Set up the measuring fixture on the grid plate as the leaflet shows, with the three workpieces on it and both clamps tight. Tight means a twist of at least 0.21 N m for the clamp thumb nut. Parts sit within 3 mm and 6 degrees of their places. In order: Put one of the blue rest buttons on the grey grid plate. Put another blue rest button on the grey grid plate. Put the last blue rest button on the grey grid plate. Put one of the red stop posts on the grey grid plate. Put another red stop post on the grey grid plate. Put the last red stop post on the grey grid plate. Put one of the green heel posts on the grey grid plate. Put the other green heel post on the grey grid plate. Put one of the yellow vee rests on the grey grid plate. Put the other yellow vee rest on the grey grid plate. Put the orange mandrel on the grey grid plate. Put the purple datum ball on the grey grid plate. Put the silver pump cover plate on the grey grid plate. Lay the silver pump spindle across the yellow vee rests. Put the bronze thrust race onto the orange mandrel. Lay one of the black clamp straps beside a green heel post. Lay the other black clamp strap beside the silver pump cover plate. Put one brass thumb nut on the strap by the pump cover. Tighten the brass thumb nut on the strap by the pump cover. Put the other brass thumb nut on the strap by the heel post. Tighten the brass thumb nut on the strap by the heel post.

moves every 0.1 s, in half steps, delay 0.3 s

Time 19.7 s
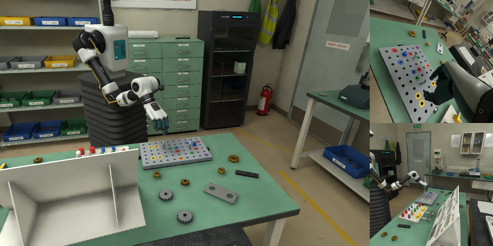C527 R467630485500600499571499429021t515521624i516572626m506543574r490540566l479539559e399621552

R387520485502510500500
R389520487500510502500
R397522489500510502500
R408524490500510500500
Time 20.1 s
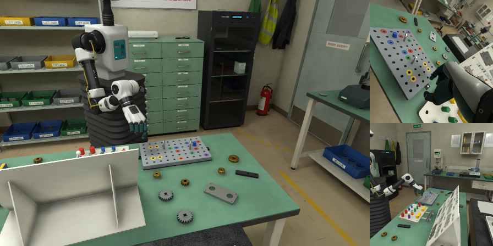C527 R444634482500600500566500425021t515521624i516572626m506543574r490540566l478539560e372626545

R430522492500508500500
R450518495500508500500
R476508498
R494502501
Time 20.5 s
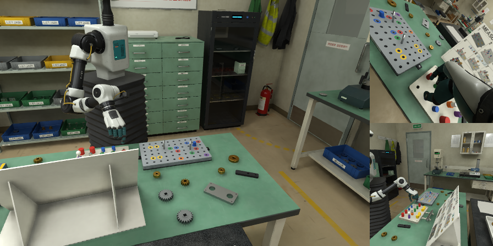C527 R423639479500600500560500420021t515521624i516572626m506543574r490540566l478539560e342619537

hold
hold
hold
hold
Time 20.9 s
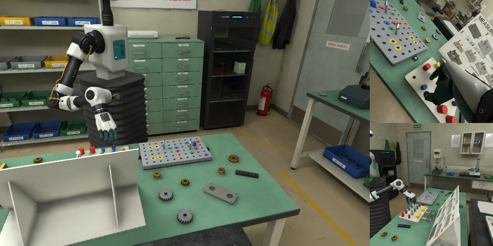C527 R419641479500600500558500419021t515521624i516572626m506543574r490540566l478539560e337616536

hold
R502498500
hold
hold
R502498502
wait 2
R502518502t500504500i499495500
R502536502
R501536504t500504500i500494500
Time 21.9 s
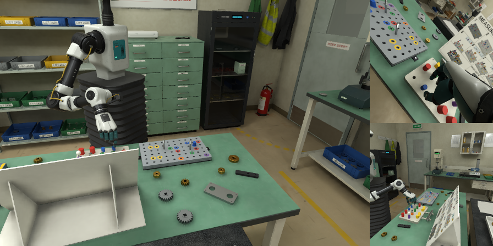C527 R419642478500600500558500419021t515521624i516572626m506543574r490540566l478539560e337616536

R500520502t500504500i500494500
Ri501494500
Rt500503500i501494500
R502498502t500504500i501494500
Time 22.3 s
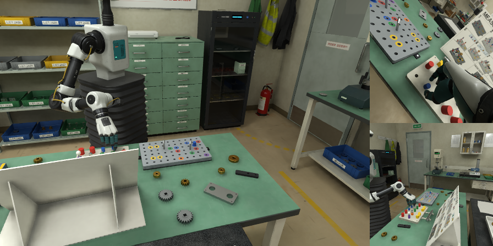C527 R419648479500600500558500419014t515526624i515567626m507543574r490540566l478539560e338618540

Rt500504500i500494500
Rt499504500i500494500
Rt500502499i500495498
Rt501509498i502489496m500500498r500500498l500500498
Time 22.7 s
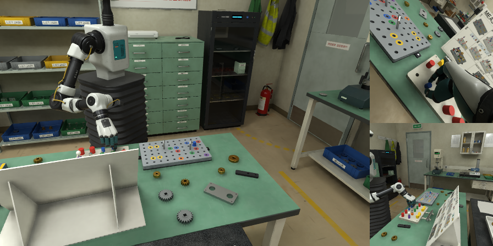C527 R419648479500600500558500419006t515530624i516559626m506543574r490540566l478539560e338618541

R500490502t502515495i503484493m500500497r500500497l501500497
R502472502t502517494i503484493m500500497r500500497
R518462505500492500500t502518494i503483493m500500497r500500497l501501497
R545468511500478500500m500500497r500500497
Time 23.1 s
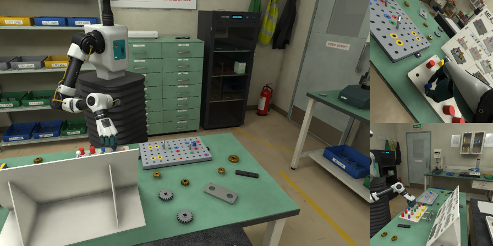C527 R419648479500600500558500419005t515530624i516557626m507543573r490540565l478539558e338618540

R572480517500468500500t502517495m500500497r500500497l500500498
R594486520500462500500m500500497r500500497l500500498
R608488524500462500500
R612490525500460500500m500500497r500501497l500501498
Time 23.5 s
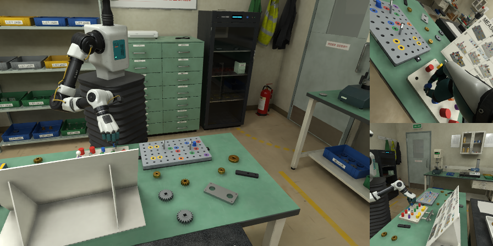C527 R424643480500600500566500425004t515531624i516556625m507543569r490540561l479540555e346621539

R607494526500462500500
R608494524500462500500m500500497l500501498
R605494526500462500500
R608494524500462498500m500501498r500501499l500501499
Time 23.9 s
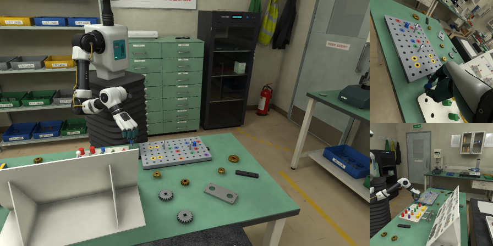C527 R445641484500600500584500445004t515531624i516556625m507544566r490541558l479540552e373625544

R605496526500462498500
R607496526500462500500
R605496526498462500500r499502499
R605498526498462498500
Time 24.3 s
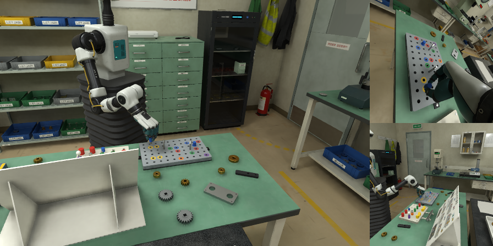C527 R467641489500600501595500469004t515531624i516556625m507544563r490541557l478542551e395621546

R601498525498462498500
R594500522500462498500
R578502518500462498500
R558504515500462500500
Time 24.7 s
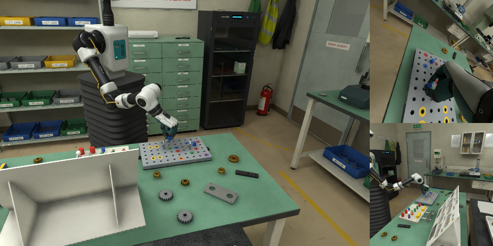C527 R489641493500600500600500496004t515531624i516556625m507545563r490543556l478542551e412611545

R535504511498472500500
R515500506498486498500
R501498504500496498500
hold
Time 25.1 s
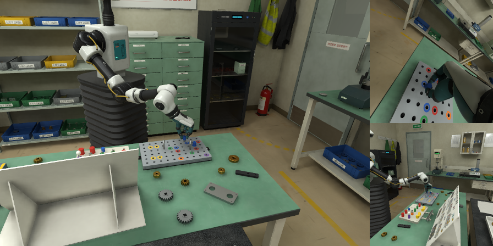C527 R504642496499600500597501523004t515531624i516556625m507545563r490543556l478542551e423600540

hold
hold
hold
R498496502
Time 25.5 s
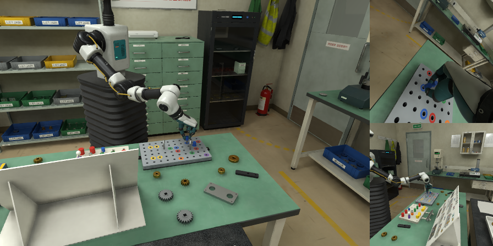C527 R505643497500600500596500526004t515531624i516556625m507545563r490543556l478542551e423599540

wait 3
R499498504
R499502504
R499504504
R500506502
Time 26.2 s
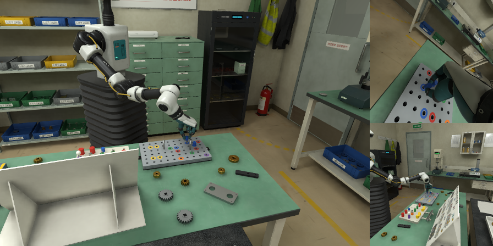C527 R505643497500600500596500526004t515531624i516556625m507545563r490543556l478542551e423599540

R500506502
R500506502
R499506504
R499506504
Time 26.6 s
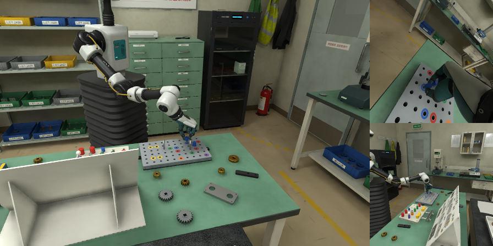C527 R505644497500600500596500526004t515531624i516556625m507545563r490543556l478542551e423600540

R500506502
R500506502
R500504502
hold
